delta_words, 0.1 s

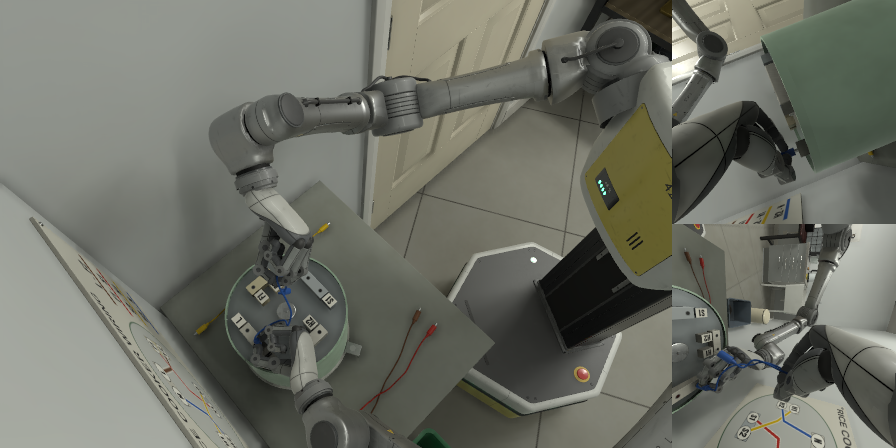R -114 718 255, -32 59 -74, 92 0 -39, 0, tips 19 47 123, 19 57 125, 7 49 67, -11 46 60. L -163 890 204, -91 29 30, -31 3 -95, 0, tips 18 -39 123, 19 -59 124, 7 -49 68, -11 -47 60. Base. Camera 1820, -2 90 45, 100 2 0

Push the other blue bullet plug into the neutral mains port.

R right 0t501508496i502491495m500500500r500500501 L left 1 down 2t500497497i500500497m500502507r501503506 B500500500
